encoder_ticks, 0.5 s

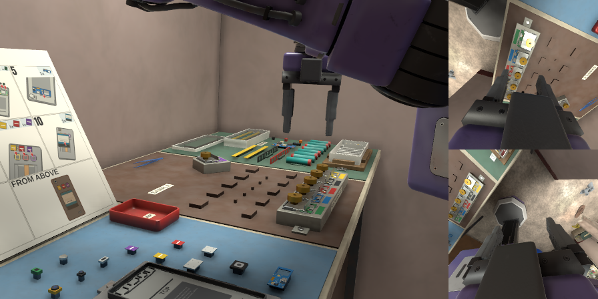R joints 151 68 69 122 2 -139 110, 338 -257 308, 0 0 -100, 0 -100 0, 94. L joints 114 47 82 129 -38 -106 -112, 359 115 150, 0 0 -100, 71 70 0, 60. Torso joints 686. Base. Camera -158 587 252, 84 -50 -21, -50 -86 3
3763,2817,2836,3433,2067,464,3296,94,3342,2586,2982,3510,1616,839,774,60,686,0,0,2048

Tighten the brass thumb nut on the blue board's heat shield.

done
